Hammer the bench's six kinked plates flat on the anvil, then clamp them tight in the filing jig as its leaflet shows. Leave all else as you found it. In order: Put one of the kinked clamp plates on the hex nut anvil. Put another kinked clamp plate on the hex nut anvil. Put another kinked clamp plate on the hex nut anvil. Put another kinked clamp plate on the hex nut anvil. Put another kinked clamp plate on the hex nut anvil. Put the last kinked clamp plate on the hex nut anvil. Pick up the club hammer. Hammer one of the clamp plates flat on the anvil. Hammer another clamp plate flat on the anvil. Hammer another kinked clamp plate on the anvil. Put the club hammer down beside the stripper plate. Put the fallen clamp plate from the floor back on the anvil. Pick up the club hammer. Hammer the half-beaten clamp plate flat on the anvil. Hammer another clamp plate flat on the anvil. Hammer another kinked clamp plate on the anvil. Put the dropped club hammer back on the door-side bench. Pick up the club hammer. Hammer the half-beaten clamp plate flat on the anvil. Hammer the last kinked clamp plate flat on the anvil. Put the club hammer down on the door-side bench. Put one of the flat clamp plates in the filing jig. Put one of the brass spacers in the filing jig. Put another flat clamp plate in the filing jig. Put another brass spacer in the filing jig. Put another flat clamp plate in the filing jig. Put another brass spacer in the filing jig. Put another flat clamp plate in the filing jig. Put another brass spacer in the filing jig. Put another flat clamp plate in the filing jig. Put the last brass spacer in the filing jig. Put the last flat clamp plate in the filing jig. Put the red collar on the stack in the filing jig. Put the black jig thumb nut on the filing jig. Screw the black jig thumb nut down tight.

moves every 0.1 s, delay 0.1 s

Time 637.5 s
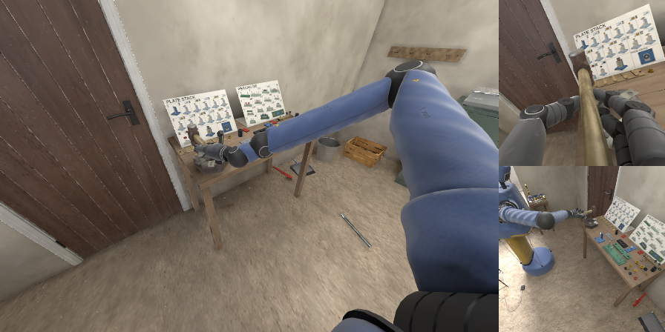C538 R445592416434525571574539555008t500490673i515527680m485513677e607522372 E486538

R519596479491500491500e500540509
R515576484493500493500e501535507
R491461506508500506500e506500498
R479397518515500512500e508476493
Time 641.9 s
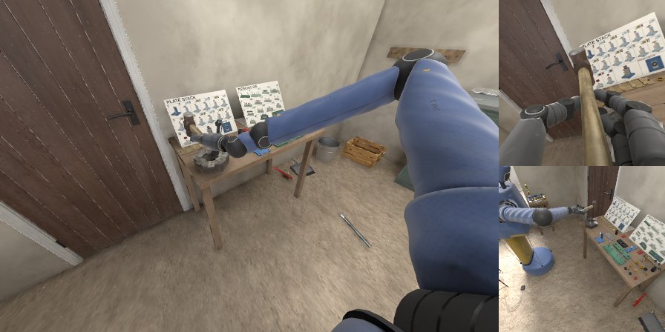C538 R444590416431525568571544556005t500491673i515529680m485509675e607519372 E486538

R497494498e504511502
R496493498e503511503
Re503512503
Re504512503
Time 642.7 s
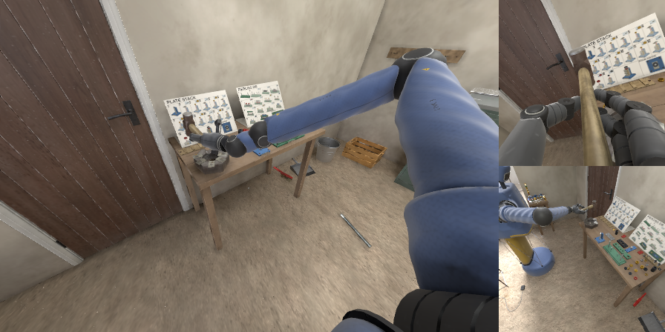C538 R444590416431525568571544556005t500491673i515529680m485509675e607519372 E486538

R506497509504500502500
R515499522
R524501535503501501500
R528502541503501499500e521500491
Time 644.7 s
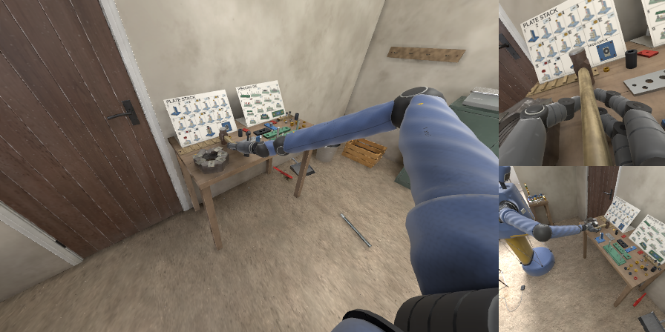C538 R475629462437535570577538551005t500491673i515529680m485509675e619541370 E486538

Re502509500
R499497498504500502500e503508500
Re502507499
Re503508500
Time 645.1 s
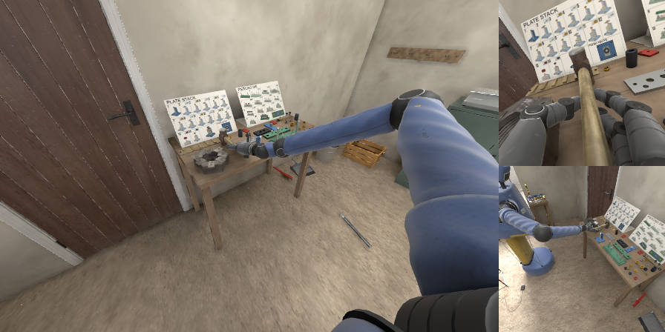C538 R475630462437534570577538551005t500491673i515529680m485509675e619542370 E486538

Re502507499
R498499499499500499500t500511494i500477493m500493496e502507500
Rt500504498i500492498m500497499
Rt500499500i500501500m500501500
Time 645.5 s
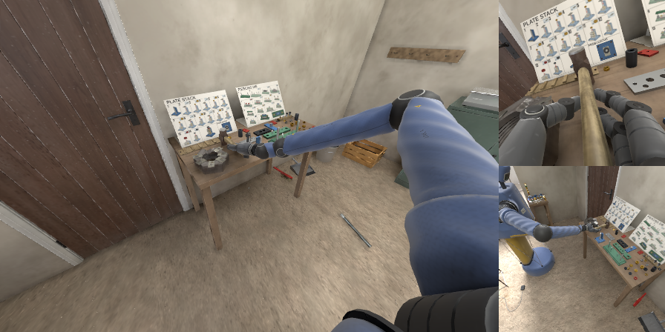C538 R475630462438536570578538550005t500491673i515529680m485509675e620543370 E486538

Rt500498500i500502500m500503500
Rt500497500i500502500m500504500
Rt500496500i500503500m500505500
Rt500483502i500509498m500519501
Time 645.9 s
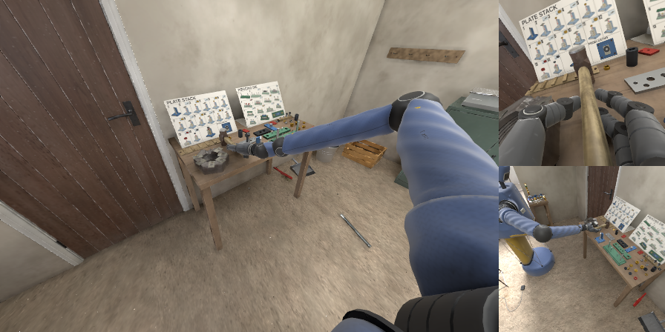C538 R475630462438536570578538550012t500488673i515533680m485513675e620544370 E486538

Rt500478503i500512498m500525502
Rt500481502i500506498m500528501
Rt500489501i500499499m500514501
Rt500495501i500494500m500502501
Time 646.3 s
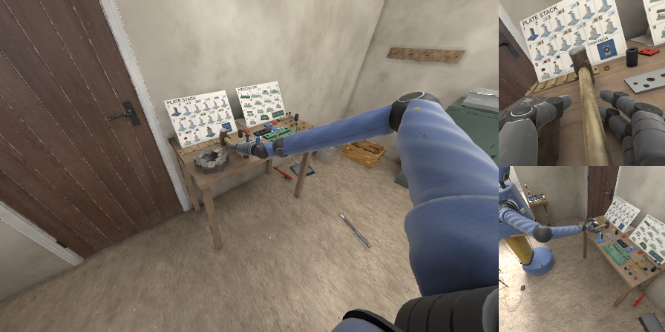C538 R475630462438535570578537550050t500467676i515541678m485538677e620544370 E486538

Ri500495500m500496501
hold
Rt500499500m500497500
Rm500497500
Rm500497500
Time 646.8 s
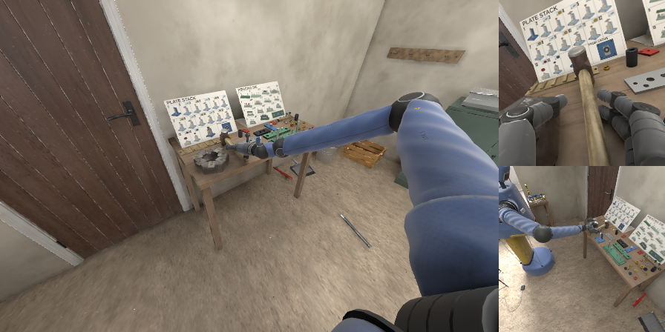C538 R475631462438535570578537550051t500463676i515536678m485537678e620544370 E486538

hold
hold
hold
Rm500498499
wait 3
Rm500499500
R501499500
R501500500
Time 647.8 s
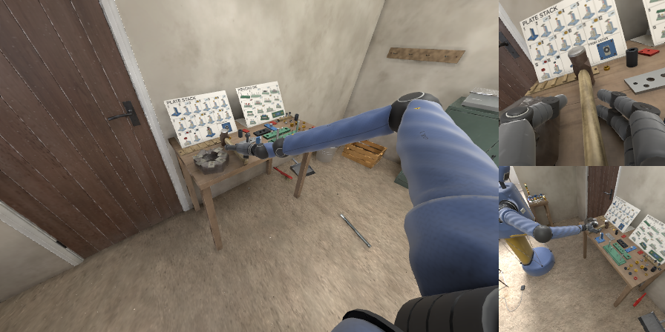C538 R475630462438535570578537550050t500463676i515536678m485535678e620544370 E486538

R501500500m500500501
Rm500501500
Rm500501500
hold
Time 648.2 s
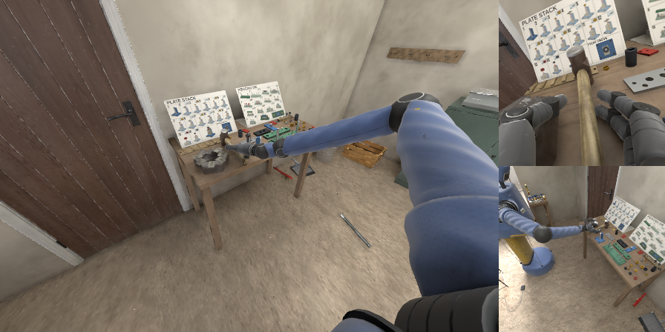C538 R475631463438535570578537550050t500463676i515536678m485535678e620544370 E486538

R499497499
R499492499e500496500
R500485499e500489500
R500477498e501482500
R499472498e501478500
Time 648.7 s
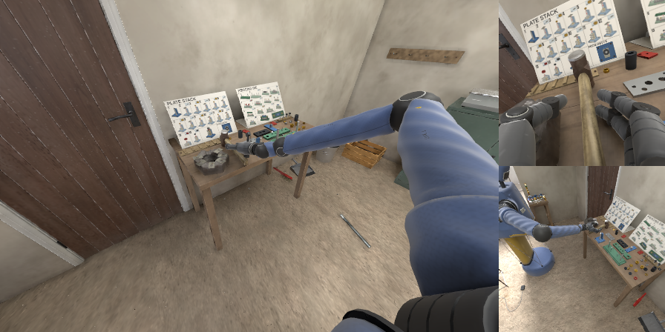C538 R476630463438535570578537550050t500463676i515536678m485536678e620543370 E486538

R499472498e500477500
R499473499e500478500
R499476499e500480500
R499479499e499482501
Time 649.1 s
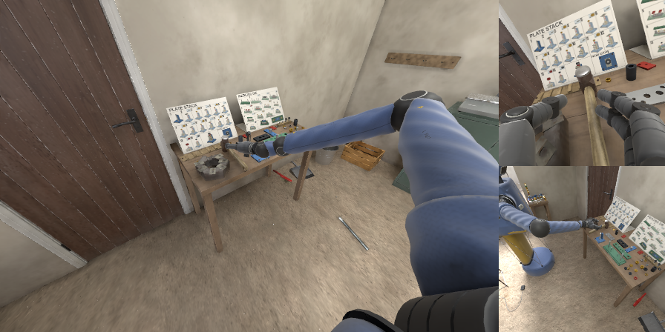C538 R475628463438535570578538550050t500463676i515536678m485536678e620543370 E486538

R499479499e499482501
R499477499e500481501
R500475499e500479500
R500478498e500481500
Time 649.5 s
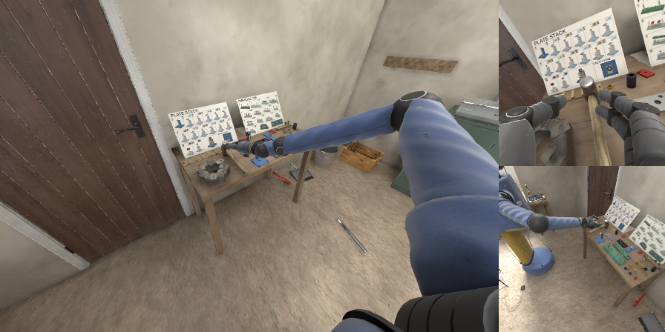C538 R475629463438535570578537550050t500463676i515536678m485536678e620543370 E486538

R499481499e499483501
R499485499e498485502
R499490499e497491502
hold
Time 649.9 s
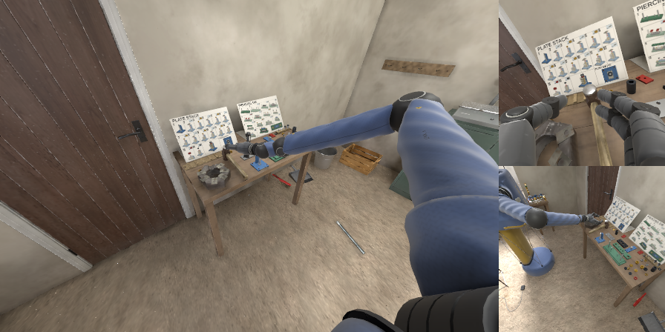C538 R475631463438535570578537550050t500463676i515536678m485536678e620544370 E486538

hold
hold
hold
R490497487499505499500t500498500i500502500m500502500
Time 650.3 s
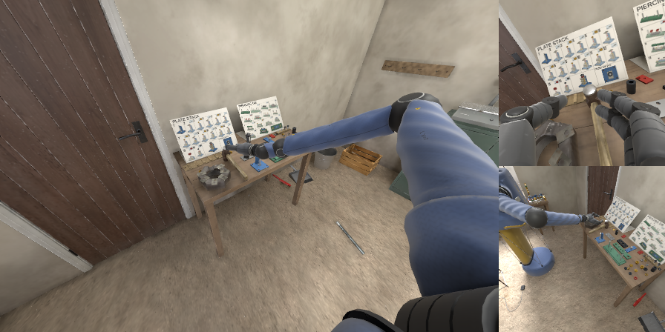C538 R475631462438535570578538550050t500463676i515536678m485536678e620544370 E486538

R482497476497511497500t500496500i500503500m500504500
R476496470495515496500i500503500
R477496471494517495500
R479497473494517495500e456488517
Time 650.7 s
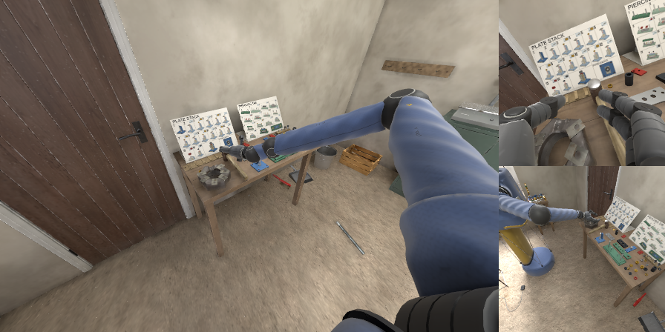C538 R468630453453542578587536533057t500459676i515539678m485539678e610541375 E486538

R483497478494516496500e450483517
R485497480494516496500e441480517
R486496482494516496500e435478515
R486497482494515497500e429479514
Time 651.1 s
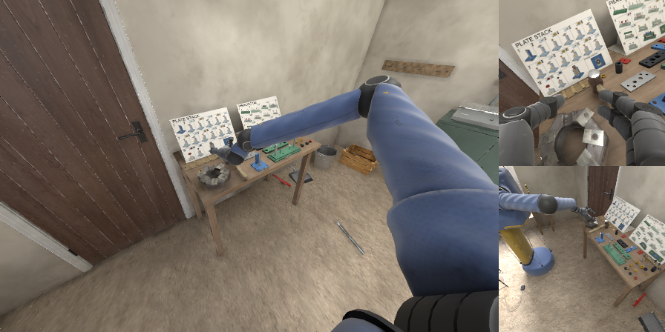C538 R463630444471550582593535512058t500459676i515539678m485539678e589533381 E486538

R485496482494517497500e422478510
R485496482493518497500e420487508
R484497481493519497500e422495505
R484496481492520497500e422487499
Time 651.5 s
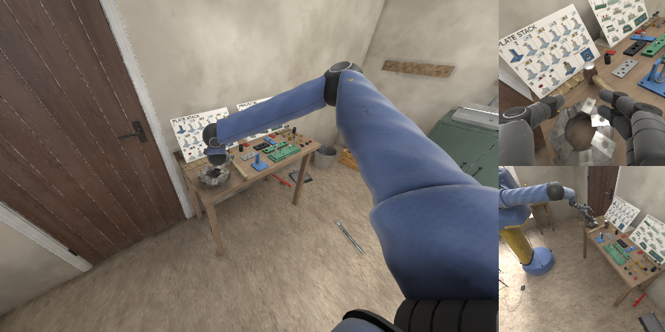C538 R457630437493559581593532485058t500459676i515539678m485539678e560527384 E486538

R484497479492521498500e418473491
R482495478492523499500e417465484
R482496477491523499500e423466479
R482496477491523500500e431470477
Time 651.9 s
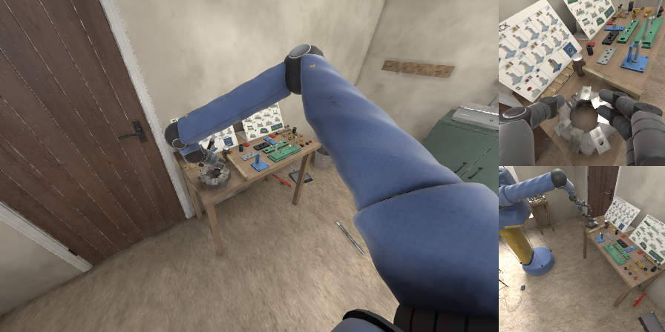C538 R452629429513567573586529458058t500459676i515539678m485539678e529513379 E486538

R482496477491523502500e439476476
R482496477490524503500e447482477
R481496476490524504500e453487478
R479496474491524505500e458491480
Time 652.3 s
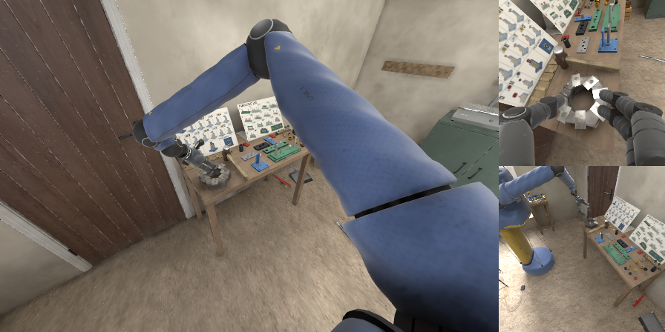C538 R445628420531576556565526429058t500459676i515539678m485540678e507504369 E486538

R478496472491525506500e462495482
R476496469491526507500e467499484
R476496468492525507500e471499485
R476496468494522507500e474494483
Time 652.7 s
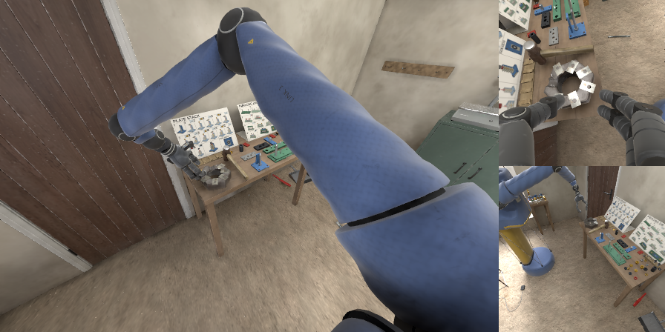C538 R436627407540585534534521408058t500459676i515539678m485539678e494501362 E486538

R479497472496518506500e477489482
R484498477497512505500e482489484
R490497485498507503500e488492489
Re494499496
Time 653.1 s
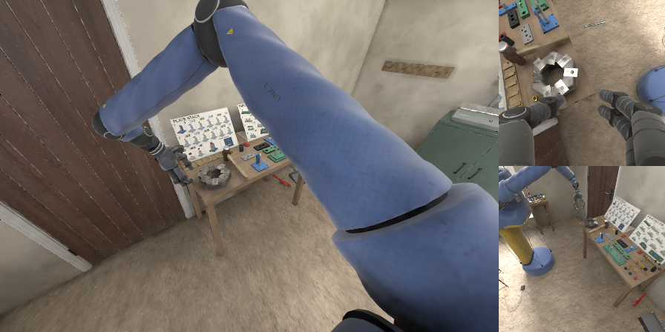C538 R429627398540589523514519403058t500459676i515539678m485540678e487496355 E486538

hold
hold
R500499499
R500499498500501500500
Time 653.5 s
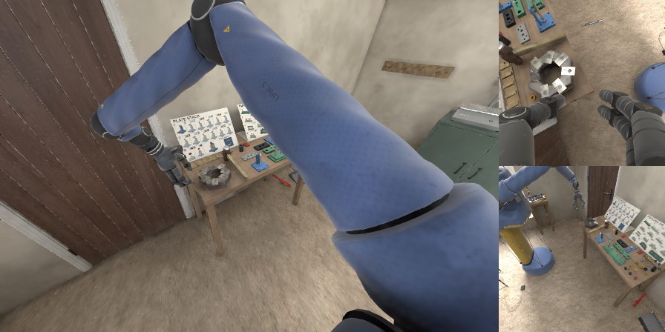C538 R429627398540589522514518403058t500459676i515539678m485539678e487496355 E486538

hold
B501498501
B502492503
B504486506
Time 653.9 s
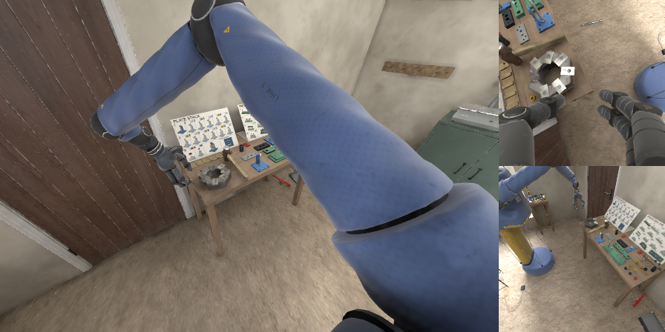C538 R429627398540589522513518403058t500459676i515539678m485539678e487496355 E486538

B507479509
B509473512
B511467514
B513462516
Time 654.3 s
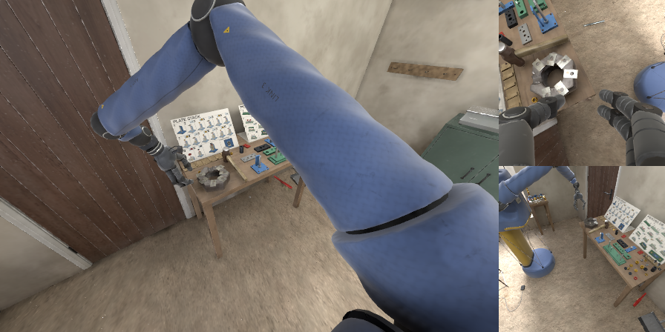C538 R429627398540589522513518403058t500459676i515539678m485539678e486496354 E486538

R501498499 B515456519
B517451521
B519447523
B520443525
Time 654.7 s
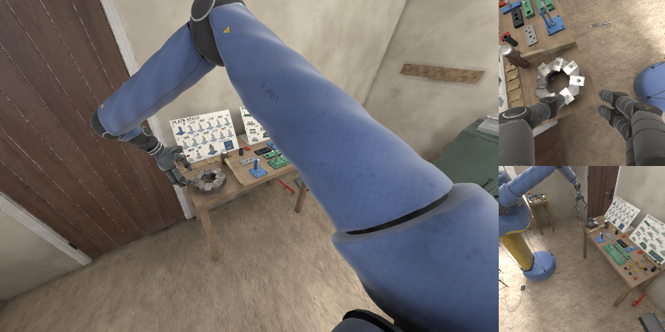C538 R429627398540589522513518403058t500459676i515539678m485539678e487496355 E486538

B522439527
B523436528
B524433529
B524431529
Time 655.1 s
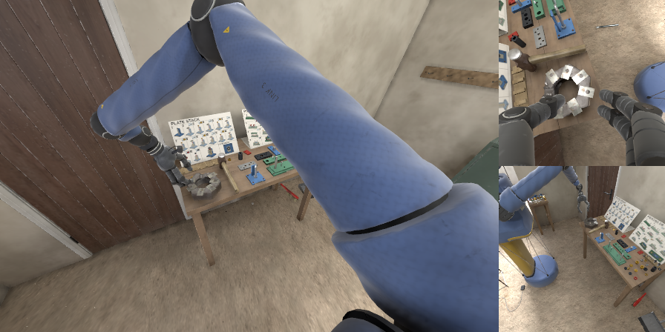C538 R429627398540589522513518403058t500459676i515539678m485539678e485496353 E486538

B525429530
B526428531
B526427532
B526428531
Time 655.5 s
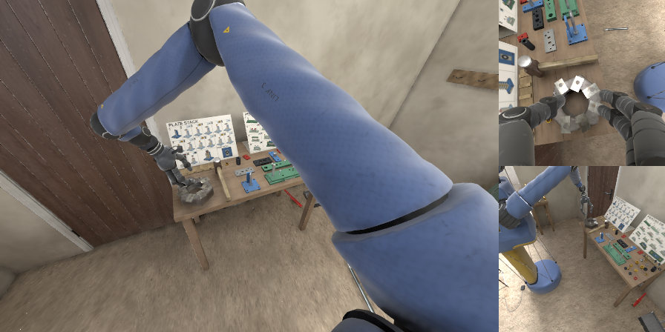C538 R429627398540589522513518403058t500459676i515539678m485539678e486496355 E486538

B525429531
B524431530
B524432529
B524434528
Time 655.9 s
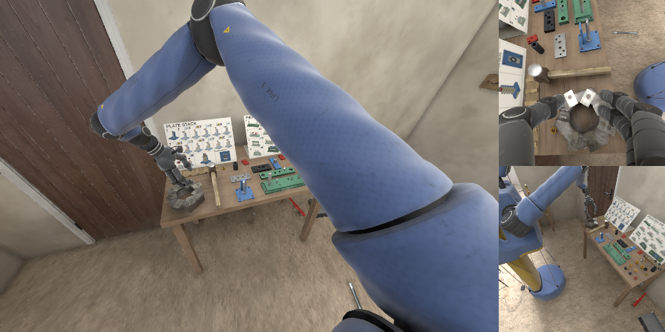C538 R429627398540589522513518403058t500459676i515539678m485539678e487496355 E486538

B522438527
B520442525
B519446523
B518449522
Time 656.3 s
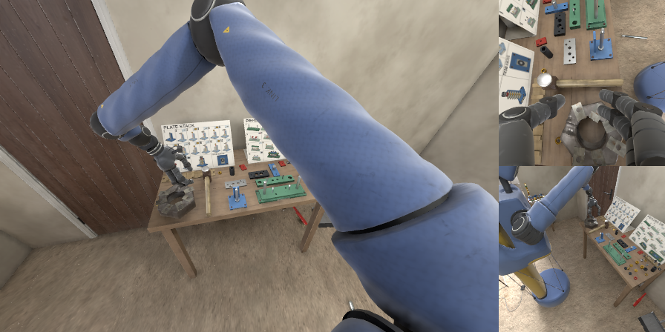C538 R429627397540589522513518403058t500459676i515539678m485539678e485496353 E486538

B516455520
B514460518
B512465515
B510470512
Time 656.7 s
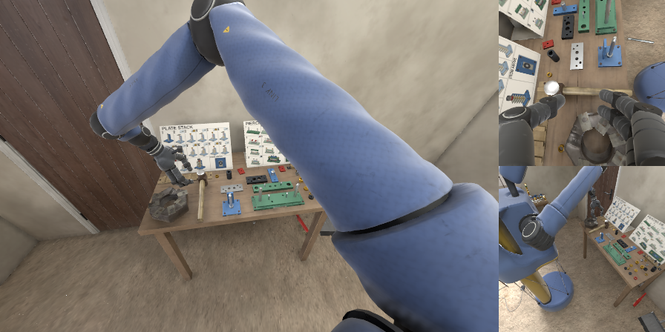C538 R429627397540589522513518403058t500459676i515539678m485539678e486496354 E486538

B508477510
B505484507
B503490504
hold
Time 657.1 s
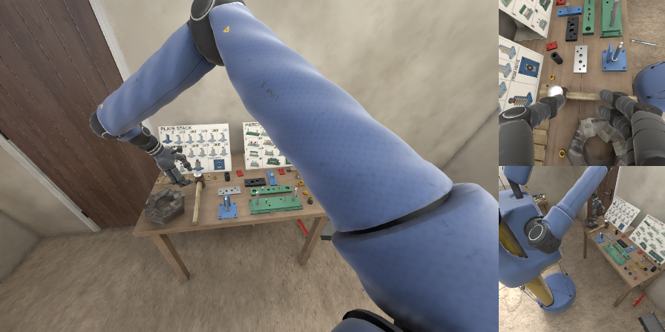C538 R429627397540589522513518403058t500459676i515539678m485539678e486496354 E486538

hold
R499500501
R497504513
R494509526
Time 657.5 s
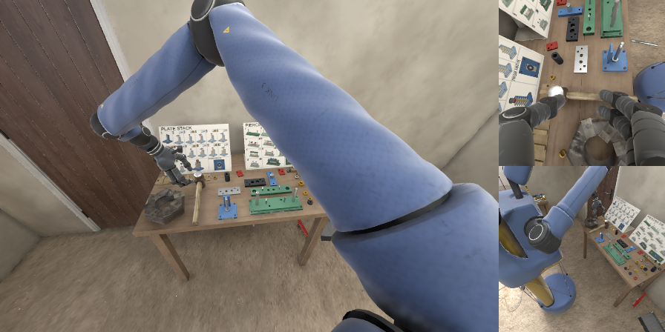C538 R428628400540589522513518403058t500459676i515539678m485539678e486497355 E486538

R492512532
R492512531
R494509525
R495505518
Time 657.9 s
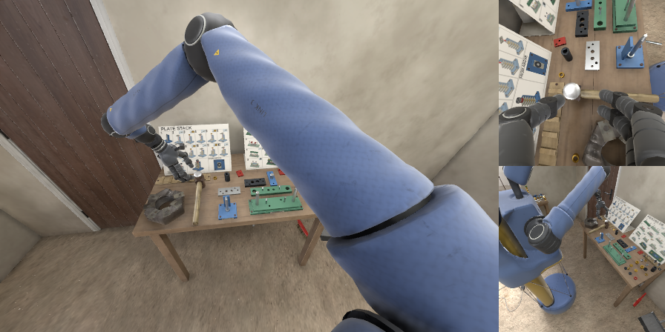C538 R425633413540589521512518402058t500459676i515539678m485539678e481506355 E486538

R497502509
hold
hold
hold
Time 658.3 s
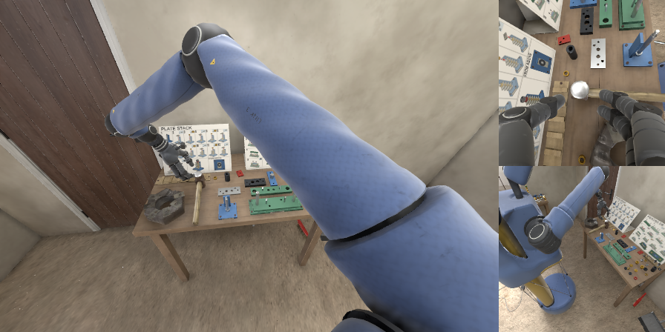C538 R425634415540589522513518402058t500459676i515539678m485539678e480508356 E486538

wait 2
R501499499
hold
R501499499
hold
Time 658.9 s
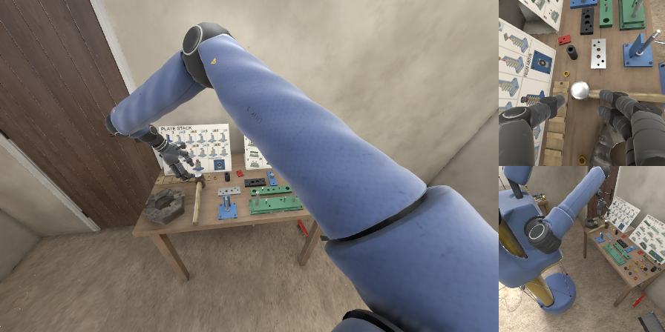C538 R425634415540589522513518403058t500459676i515539678m485539678e480507356 E486538

R500499499
R501501499
R504508502
R509517505
R511523506500500499500
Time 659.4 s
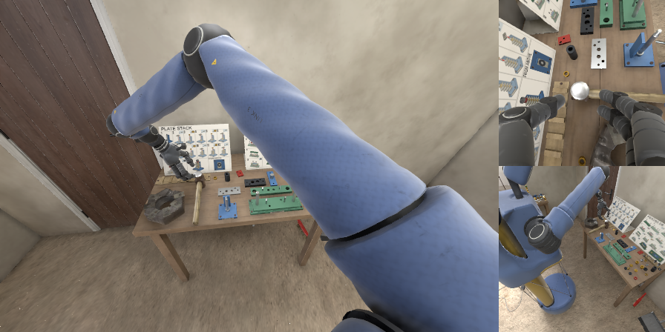C538 R426637416540589522513518403058t500459676i515539678m485539678e481510357 E486538

R511523506e498517505
R509519505500501499500
R507512503
R504506501
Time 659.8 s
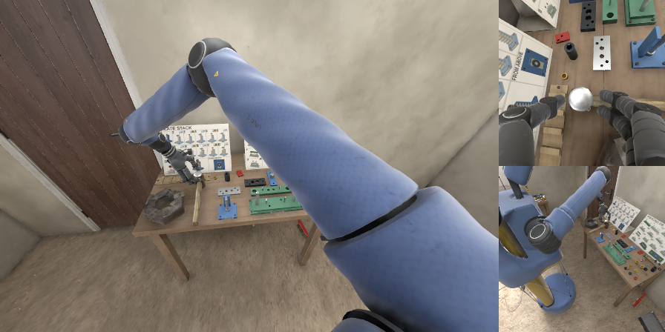C538 R431646419542588521512518402058t500459676i515539678m485539678e481515359 E486538

hold
R500499499
hold
Rt500504500i500496500m500496500
Ri500495500m500495500
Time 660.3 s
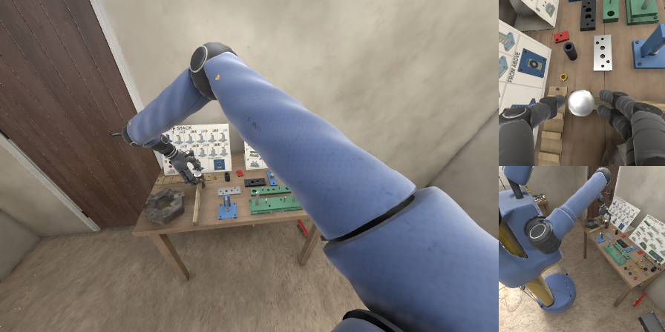C538 R431647419541588521512518402058t500459676i515539678m485539678e481515359 E486538

Rt500505500i500495500
Rt500505500i500495500m500495500
Rt500505500i500495500m500495500
Rt500505500i500495500m500495500
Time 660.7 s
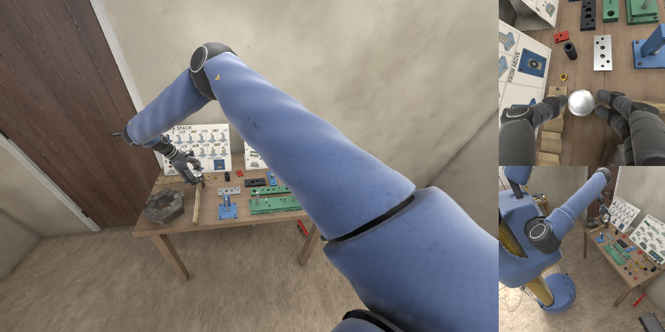C538 R431647419541588521512518402046t500465676i515533678m485534678e481515359 E486538

Rt500499500i500495500m500495500
Rt500499500i500495500m500495500
Rt500501500i500499500m500499500
Rt500506499i500499499m500499499
Rt500509498i500497499m500497499
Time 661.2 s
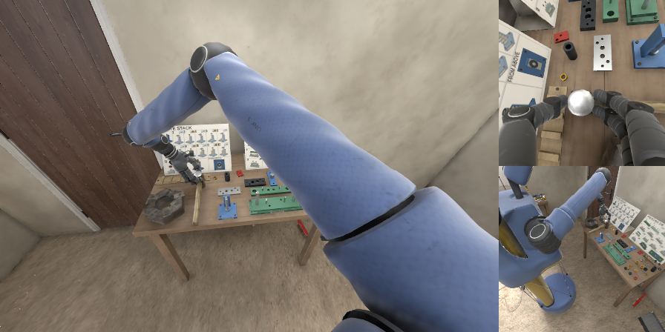C538 R431647419541588521512518402041t500466677i515529678m485530678e481515360 E486538

Rt500509498i500495499m500495499
Ri500494498
Rm500493498
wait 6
R504498499501501500500
R508497499501502500500
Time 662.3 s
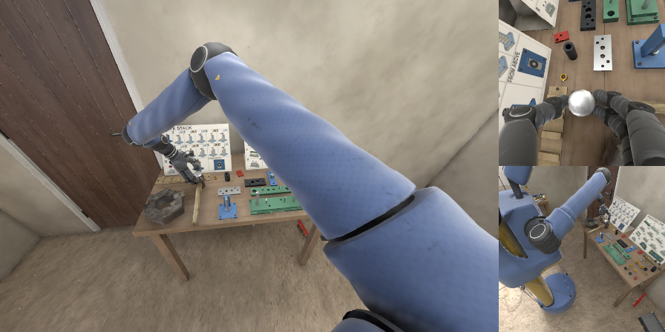C538 R432647419541588522512518402039t500468676i515529678m485530678e482515360 E486538

R514497500501504500500
R519498501501505500500
R521499501501506500500
R520500501501506500500
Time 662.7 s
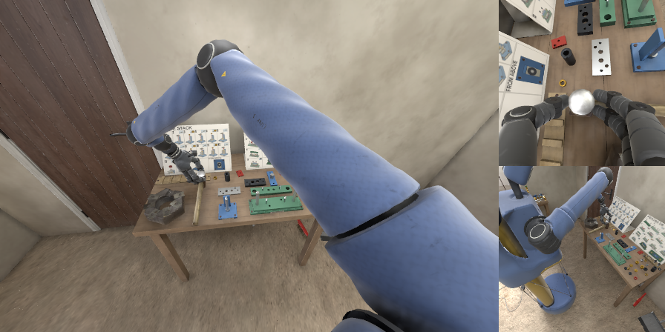C538 R437647420542588520507519402039t500468676i515529678m485530678e487514363 E486538

R512500501500504500500
hold
R500498500
hold
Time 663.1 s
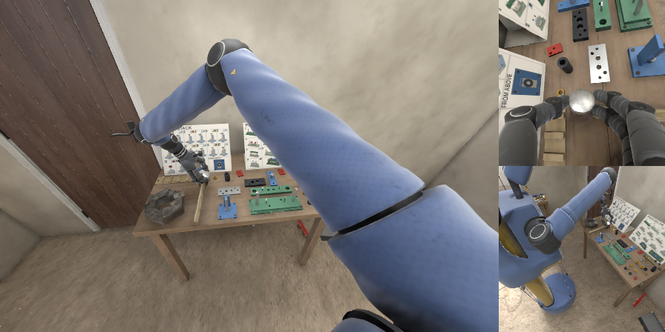C538 R441647420543588518502519402039t500468676i515529678m485530678e489514364 E486538

Rt500510497i500492498m500491498
R503499500500501501500t500518494i500486496m500485496
R506499500500501503500t500526490i500480494m500478494
R512500501500501508500t500526490
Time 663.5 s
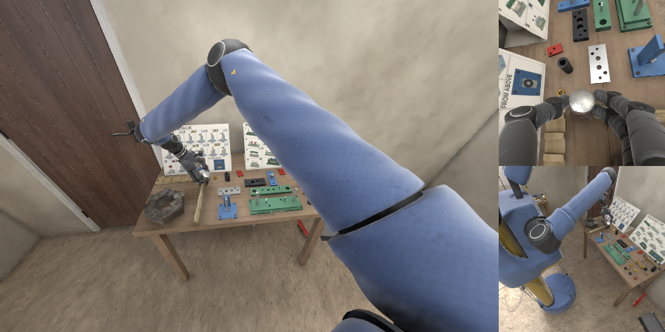C538 R443647420541589518501519402037t500470676i515528678m485530677e493513365 E486538

R515501501500501514500i500479493
R519503502500501518500
R519504502499501519500e574496524
R517504501499501519500e574500520
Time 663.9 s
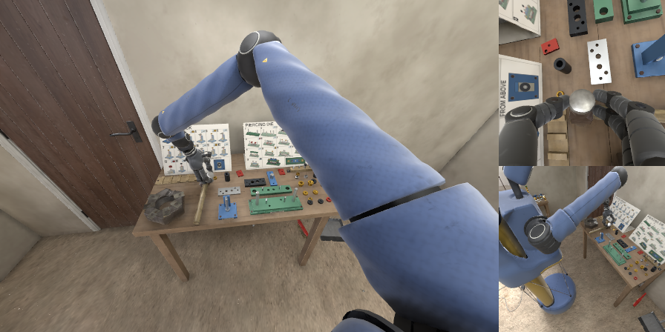C538 R449650421520596517496518402037t500470676i515528678m485530677e519509375 E486538

R513503501499501519500e574505517
R509504501499498520500e572510514
R504506501499496520500e568517512
R499509502498494520500e563524510
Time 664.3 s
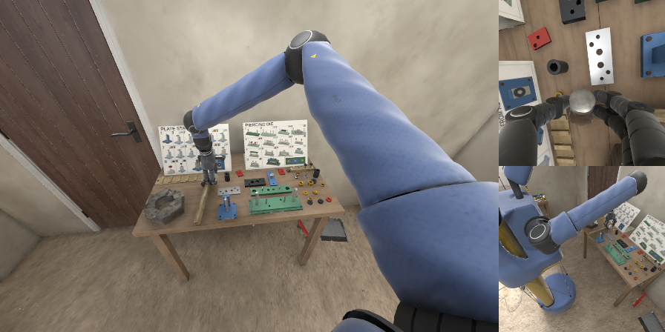C538 R452653421497599516494515401037t500470676i515528678m485530678e548512380 E486538

R494511502497492520500
R491512502495491520500
R489512502494490520500
R489513503493491520500
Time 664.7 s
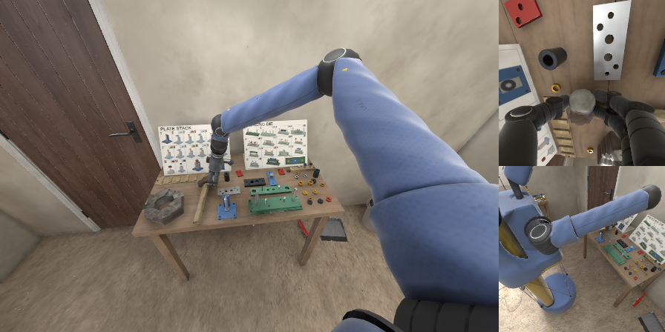C538 R449658422468595508502509400036t500470676i515528678m485530678e568525383 E486538

R491514503493492519500
R493514502493494518500
R495512501495496515500e524536500
R498507500497498511500
